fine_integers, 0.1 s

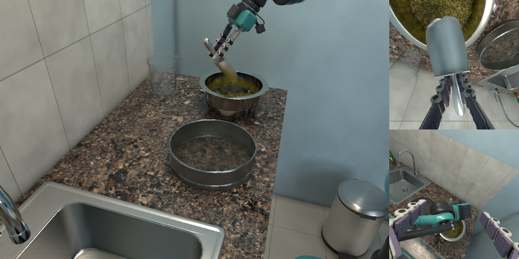R 446 -263 577, 81 28 -51, 38 -92 9, 116. L 682 -214 239, 49 31 -81, -67 73 -12, 16. Camera 462 721 599, 24 -79 -57, -95 -30 1
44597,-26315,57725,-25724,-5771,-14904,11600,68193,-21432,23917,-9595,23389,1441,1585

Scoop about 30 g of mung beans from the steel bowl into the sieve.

44608,-26360,57715,-25720,-5779,-14918,11600,67857,-21869,19231,-9727,22711,2673,5
